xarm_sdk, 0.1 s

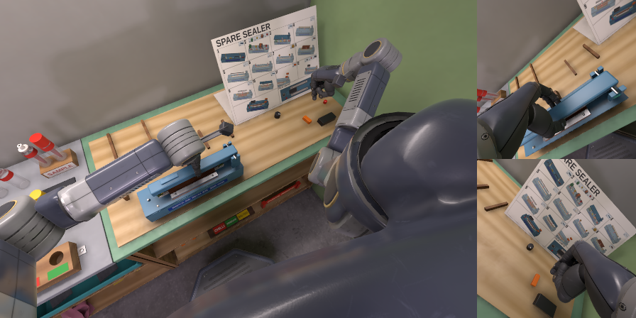R 444 -546 134, 0 0 -100, 99 14 0, 0, tips 21 44 80, 18 48 124, 6 44 75, -10 40 66, -22 38 59. L 407 -73 122, -21 1 -98, -98 1 21, 28, tips 16 -26 124, 23 -69 126, 6 -69 125, -10 -43 56, -22 -41 51. Base. Head -30 60. Camera 91 -35 681, 43 -25 -87, -50 -87 0
right.set_servo_cartesian([444.2, -545.7, 133.7, -179.8, -0.1, 98.1])
right.set_gripper_position(0)
right.move_thumb(20.9, 44.1, 80.2)
right.move_index(17.6, 47.5, 124.5)
right.move_middle(6.0, 43.7, 74.5)
right.move_ring(-10.0, 40.2, 66.2)
right.move_little(-22.2, 38.4, 59.3)
left.set_servo_cartesian([406.8, -73.2, 122.1, 168.0, 0.4, -90.7])
left.set_gripper_position(250)
left.move_thumb(16.0, -26.0, 124.0)
left.move_index(23.0, -69.3, 125.5)
left.move_middle(5.9, -69.0, 125.0)
left.move_ring(-10.0, -43.1, 55.8)
left.move_little(-21.8, -41.4, 50.9)
base.move(0.0, 0.0, 0.0)
head.move(-30.0, 59.9)

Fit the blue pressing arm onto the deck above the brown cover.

right.set_servo_cartesian([444.5, -545.7, 134.1, -179.9, -0.1, 98.1])
right.move_thumb(21.3, 44.9, 80.6)
right.move_index(17.7, 47.2, 124.5)
right.move_middle(5.7, 43.3, 74.9)
right.move_ring(-10.2, 40.5, 66.5)
right.move_little(-21.4, 38.7, 59.8)
left.set_servo_cartesian([406.6, -73.8, 118.4, 168.0, 0.3, -90.7])
left.set_gripper_position(120)
left.move_thumb(17.3, -48.0, 117.2)
left.move_index(22.1, -56.9, 122.3)
left.move_middle(5.5, -58.3, 121.0)
left.move_ring(-10.2, -43.4, 55.6)
left.move_little(-21.4, -41.4, 50.9)
base.move(-0.1, -0.1, 0.0)
